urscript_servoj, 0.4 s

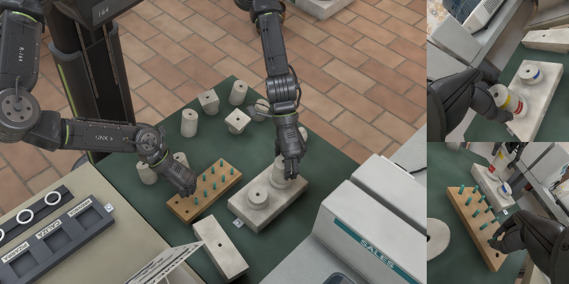R joints 66 49 -107 102 23 -39 71, 498 -178 46, 0 0 -100, 95 32 0, 0, tips 13 30 104, 14 46 105, 6 36 60, -9 34 53, -18 33 48. L joints 76 10 -104 50 78 -32 18, 669 12 114, 1 -1 -100, -85 52 -1, 61, tips 13 -3 105, 20 -76 106, 6 -76 106, -8 -33 52, -18 -33 47. Torso joints 757. Base. Camera 998 -637 1067, -42 48 -77, 76 66 0
servoj([1.1561, 0.8639, -1.8732, 1.7831, 0.4016, -0.6820, 1.2401]) # right
rq_move(255) # right
set_thumb([0.013, 0.030, 0.104]) # right
set_index([0.014, 0.046, 0.105]) # right
set_middle([0.006, 0.036, 0.060]) # right
set_ring([-0.009, 0.034, 0.053]) # right
set_little([-0.018, 0.033, 0.048]) # right
servoj([1.3300, 0.1747, -1.8167, 0.8747, 1.3656, -0.5542, 0.3170]) # left
rq_move(63) # left
set_thumb([0.013, -0.003, 0.105]) # left
set_index([0.020, -0.076, 0.106]) # left
set_middle([0.006, -0.076, 0.106]) # left
set_ring([-0.008, -0.033, 0.052]) # left
set_little([-0.018, -0.033, 0.047]) # left
set_torso([0.757])
set_base([0.000, 0.000, 0.0000])

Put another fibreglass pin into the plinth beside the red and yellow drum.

servoj([1.2388, 0.8878, -1.8715, 1.8540, 0.4986, -0.7341, 1.1889]) # right
set_thumb([0.014, 0.040, 0.101]) # right
set_index([0.015, 0.037, 0.103]) # right
set_middle([0.006, 0.036, 0.055]) # right
set_ring([-0.009, 0.034, 0.050]) # right
set_little([-0.017, 0.033, 0.045]) # right
servoj([1.4089, 0.2358, -1.8159, 1.0152, 1.3283, -0.6155, 0.4079]) # left
rq_move(58) # left
set_thumb([0.013, -0.002, 0.105]) # left
set_index([0.020, -0.077, 0.106]) # left
set_ring([-0.008, -0.034, 0.054]) # left
set_little([-0.018, -0.033, 0.049]) # left
set_base([0.000, 0.000, -0.0003])
